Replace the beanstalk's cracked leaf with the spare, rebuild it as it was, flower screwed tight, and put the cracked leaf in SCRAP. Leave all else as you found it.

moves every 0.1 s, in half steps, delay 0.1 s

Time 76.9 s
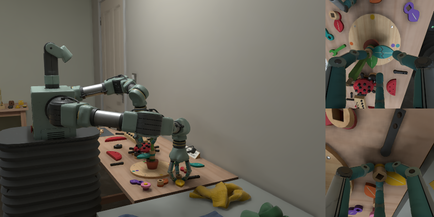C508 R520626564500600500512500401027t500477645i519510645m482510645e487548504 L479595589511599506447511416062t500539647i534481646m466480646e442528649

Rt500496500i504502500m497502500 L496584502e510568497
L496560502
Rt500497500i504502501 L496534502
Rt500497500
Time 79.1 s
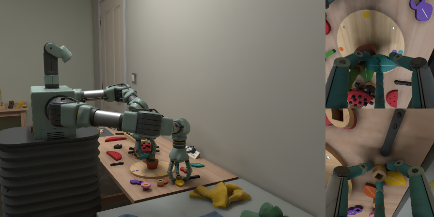C508 R520626564500600500512500401035t500474645i523512645m479512645e487548504 L479607590511599506447511416046t500531646i527485646m472484647e443537650

Li491504497
Li491503497m511507496
hold
Lt500493498
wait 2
R498474500 L496482502
R498446500 L496466502
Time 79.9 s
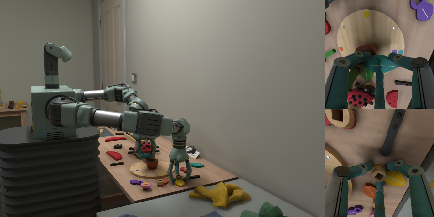C508 R520626564500600500512500401035t500474645i523512645m479512645e487548504 L479607590511599506447511416045t500530646i526486646m472484647e443537650

R498408502m498501500 L496444502
R496380502t500498501m497502501 L496430502
R496360502t500497501i501501500m496503501 L496422502i491502497m511508496
R496352502t500497501 L498420502
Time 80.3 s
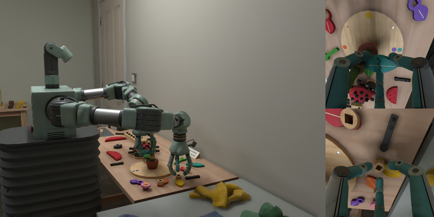C508 R520613564500600500512500401038t500473645i525513646m477513646e487540503 L479599590511599506447511416045t500530646i526486646m472484647e442530650

R496350502i501501501 L498418500
R498350502 L498416500
R496348502t500499501 L498416500
R496352502 L498416502e489452493
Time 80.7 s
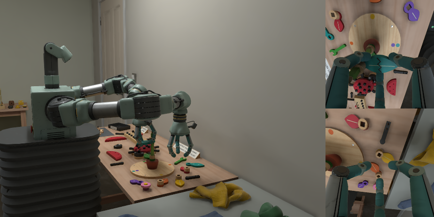C508 R520590564500600500512500401042t500471646i526514647m475514646e485527503 L479587590511599506447511416045t500530646i526486646m472484647e440522649

R496368502 L496418502e489454491
R496394500 L496418502500502500500e487454492
R496430502 L496420502500506500500e487454490
L498426502500508500500e487458490
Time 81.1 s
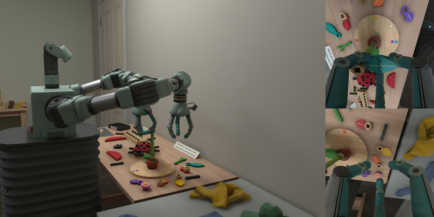C508 R520572564500600500512500401043t500470647i526515647m475515646e483519504 L479576590511599506447511416045t500530646i526486646m472484647e439516649

R498484502 L498444500
R498494500
hold
hold
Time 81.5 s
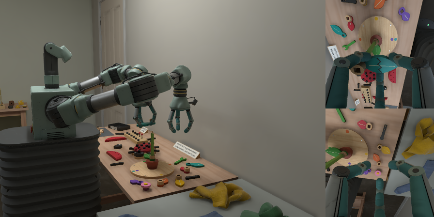C508 R520568564500600500512500401043t500470647i526515647m475515646e483516505 L479567590511599505444511418045t500530646i526486646m472484647e437510648

Li491501498
hold
hold
hold
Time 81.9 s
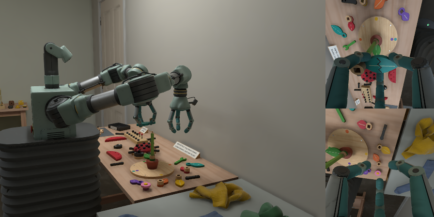C508 R520568564500600500512500401043t500470647i526515647m475515646e483516505 L479566590511599505444511418045t500530646i526485646m471484647e437510648

R496496502
R496496504
hold
hold
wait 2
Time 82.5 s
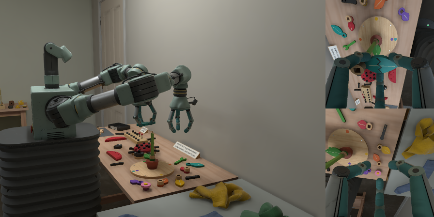C508 R520568564500600500512500401043t500470647i526515647m475515646e483516505 L479566590511599505444511418045t500530646i526485646m471484647e437510648

B500502500
B500509501
Lt500494498i492503497m512507495 B500520501
B500531502
B500541502
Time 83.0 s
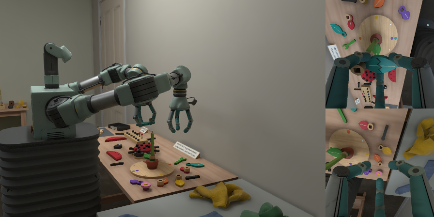C508 R519568567499600500513501401043t500470647i526515647m475515646e481516508 L478567592511599506444511418046t500530646i526485646m471484647e435510651

B500549503
Li493502498 B500557503
B499563504
B499568504
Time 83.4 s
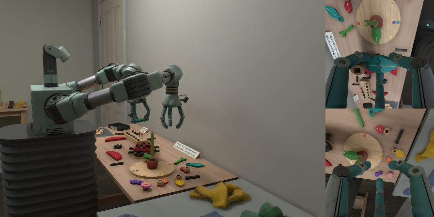C508 R509568590500600500514500401043t500470647i526515647m475515646e471516533 L468566615511599505445511417045t500530646i526485646m472484646e423510676

B499570505
B500572505
B500572505
B500571504
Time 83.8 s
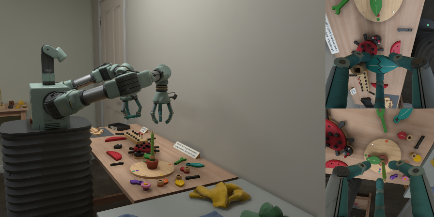C508 R497568614500600500515500401043t500470647i526515647m475515646e462516553 L456566638511599505446511417045t500530646i526485646m472484646e413510695

B500567504
B500562504
B500555503
B499548503
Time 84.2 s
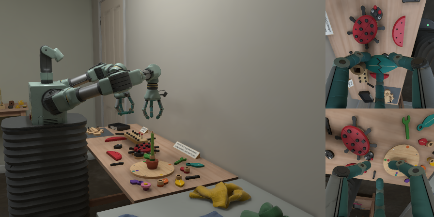C508 R484568643500600500516500401043t500470647i526515647m475515646e448516584 L442566667511599505447511416045t500530646i526485646m472484646e397510725

L498498498 B499539502
B500529502
B500518501
hold
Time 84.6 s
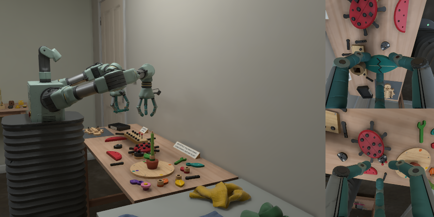C508 R476567658500600500516500401043t500470647i526514647m475515646e442516596 L434566682511599505447511416045t500530646i526485646m472484646e390510737

hold
hold
hold
hold
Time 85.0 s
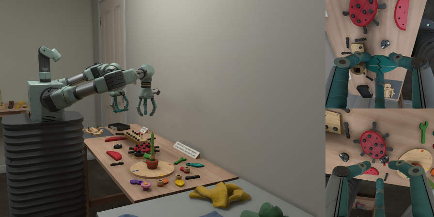C508 R477568657499600500516500401043t500470647i526515647m475515646e442516596 L435567681511599506447511416045t500530646i526485646m472484646e390510737

hold
hold
hold
hold
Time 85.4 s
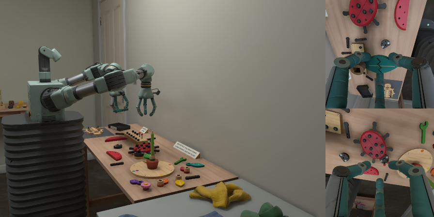C508 R476568658500600500517500401043t500470647i526514647m475515646e442516597 L434566682511599506447511416045t500530646i526485646m472484646e390510738

R498498498
hold
hold
hold
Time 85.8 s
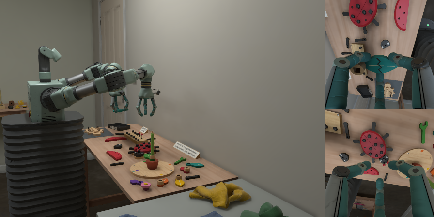C508 R477568657500600500516500401043t500470647i526514647m475515646e442516597 L435566681511599506447511416045t500530646i526485646m472484646e390510738

L494500517500484502500
L492504537498470504500
L488510573497456506500
L484516605495452508500
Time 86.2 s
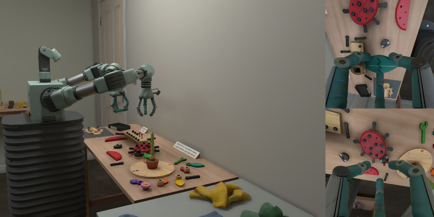C508 R476568658500600500517500401043t500470647i526514647m475515646e442516597 L434567683510599506452510413045t500530646i526485646m472484646e390510739

L481520631495450508500
L480522643495448506500i492501498
L477522646496448504500
L478524644498448502500e450530607
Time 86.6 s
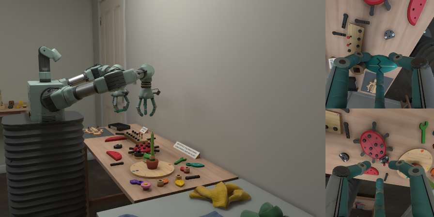C508 R477568658500600500516500401043t500470647i526515647m475515646e442516597 L432570701505600505476506403045t500530646i526485646m472484646e386513753

L476526644500450502500e446534603
L478526644500450500500
L477528646500450500500
L477528646500448500500
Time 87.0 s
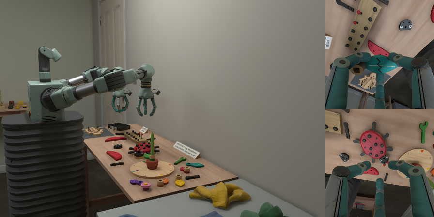C508 R476568658500600500516500401043t500470647i526515647m475515646e442516596 L429574723502600505503505400046t500530646i526485646m472484646e377517770

L477530646502448500500
L478532644502448500500
L478532644502450500500
L478532644500450500500
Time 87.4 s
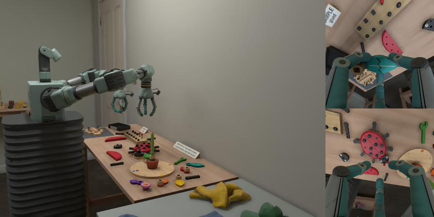C508 R476568658500600500517500401043t500470647i526515647m475515646e442516596 L426579746501600506531505405046t500530646i526485646m472484646e367521782

L478534644500450500500
L478536644500448500500
L478540642500450500500
L478540640502450500500
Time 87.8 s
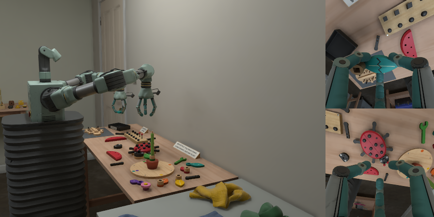C508 R476568658500600500516500401043t500470647i526515647m475515646e442516596 L423585771499600505558505419046t500530646i526485646m472484646e356527793

L478544640502450500500
L478548640502448500500
L478552638502448500500
L479558634502448500500
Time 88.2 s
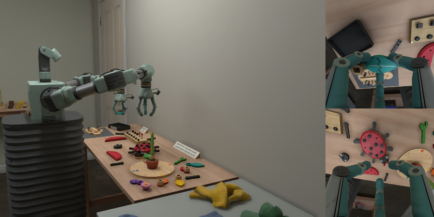C508 R476568658500600500516500401043t500470647i526515647m475515646e442516596 L420591790497600505575505435046t500530646i526485646m472484646e351530796

L479568629500450500500
L481576617500450500500
L486580589502454498500
L489576559502460498500
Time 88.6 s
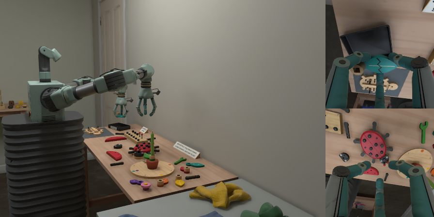C508 R476568658500600500516500401043t500470647i526515647m475515646e442516596 L417602810496600504590505458046t500530646i526485646m472484646e350537798

L493554529502474498500
hold
hold
hold
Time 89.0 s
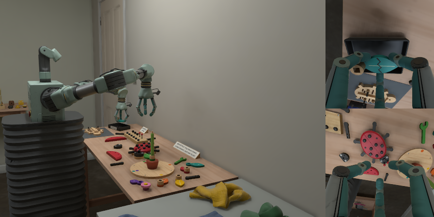C508 R476568658500600500517500401043t500470647i526514647m475515646e442516596 L416612818495600503596505474046t500530646i526485646m472484646e350544798

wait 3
L498496496
hold
hold
L498496496
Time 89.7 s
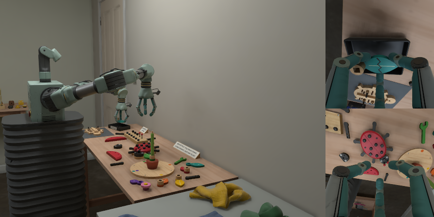C508 R476568658500600500516500401043t500470647i526514647m475515646e442516596 L416612818496600504597505475046t500530646i526485646m472484646e350544798

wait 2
L500514496
L502530496
L502548496
L500554498
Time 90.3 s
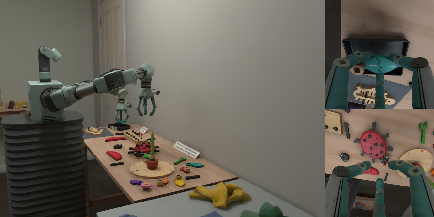C508 R476568658500600500516500401043t500470647i526515647m475515646e442516596 L417615817496600504597505475046t500530646i526485646m472484646e351546797

L498548498
L496538498
L496524498
L496516498500502500500t500496499i494501499m510505497
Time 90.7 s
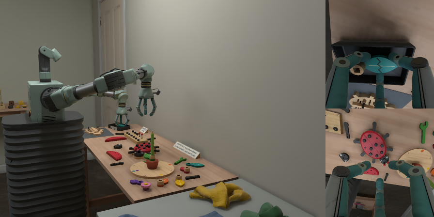C508 R476568658500600500516500401043t500470647i526514647m475515646e442516596 L417622817496600504597505475046t500530646i526485646m472484646e352549797

Lt500499500i498500500m503502499
Lt500501500i501500500m499500500
Lt500502500i502499500m498499500
Lt500504500i503498500m497499500
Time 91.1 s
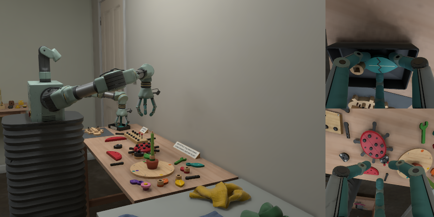C508 R476568658500600500517500401043t500470647i526514647m475515646e442516596 L417624817496600504596505474047t500530646i527485646m471483646e352551796

Lm498499500
hold
Lm501500500
hold
Lt500501500
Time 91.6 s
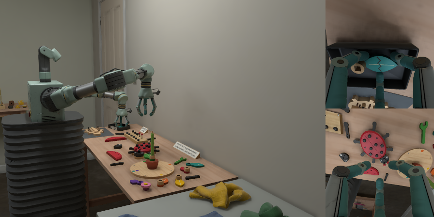C508 R476568658500600500516500401043t500470647i526514647m475515646e442516596 L417624817496600504596505474053t500534646i530483646m469482646e352551796

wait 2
L498480500t500501500
L498460500
L498438500t500502500i501500500e500478500
L496430500498498498500i501499500m499500500e498470504
Re503506508 L490436503498486498500i502499500e493476505
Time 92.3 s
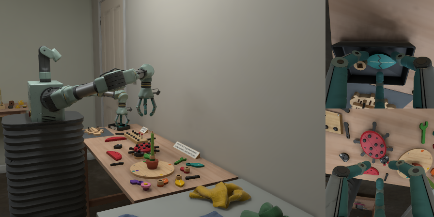C508 R476568658500600500516500401043t500470647i526514647m475515646e442516596 L417619817496600504596505474054t500535646i530483646m469482646e351547797

L483450510496472498500t500497500i497502500m503502500
L474468517496458498500
L469484523496452496500m504502500
L465496526498448496500t500497500i496502500m504502500
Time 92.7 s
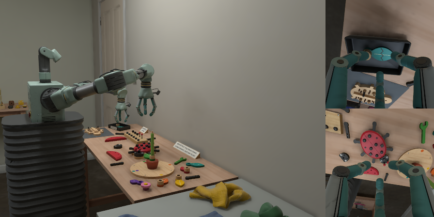C508 R476568658500600500516500401043t500470647i526514647m475515646e442517596 L415611819497600502599504484051t500534646i529483646m471484646e349545798

L463502526498448496500t500497501
L467510522498450496500t500497501
L474516517498456496500t500499500i498501500m502501500
L483516510500468498500t500495498i493504498m507504498
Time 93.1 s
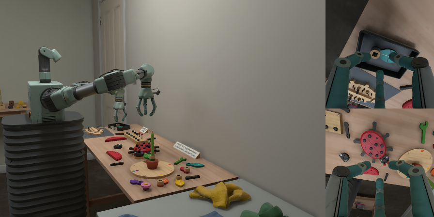C508 R476568658500600500516500401043t500470647i526514647m475515646e442517596 L410612823499600500599501512044t500530647i525485646m474485646e344546801

Lt500498500i498501500m502501500
Lt500495499i495503498m505503498
Lt500501501i503498501m497498501
hold
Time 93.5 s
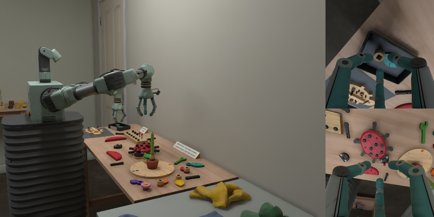C508 R476568658500600500516500401043t500470647i526514647m475515646e442517596 L408614824499600500597501526035t500527646i522488645m478488645e342548802

hold
L496504498500508500500i502499501
L496512496500514500500
L496526496
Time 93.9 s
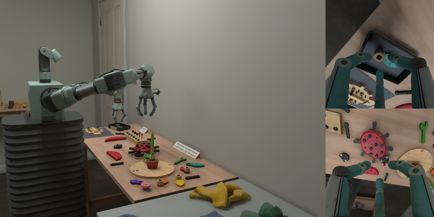C508 R476568658500600500516500401043t500470647i526515647m475515646e442517596 L408614824499600500597501525040t500528646i524486646m476486646e341548802

L498534496
L498532498
L498524498
L498512498
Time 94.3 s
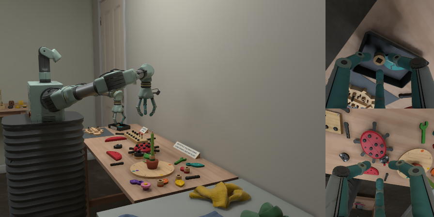C508 R476568658500600500516500401043t500470647i526515647m475515646e442517596 L408619824499600500598501520041t500528646i525486647m475486646e342550801

hold
L498500498
Lt500496500i496502500m503501500
Lt500488500i490506500m510505500
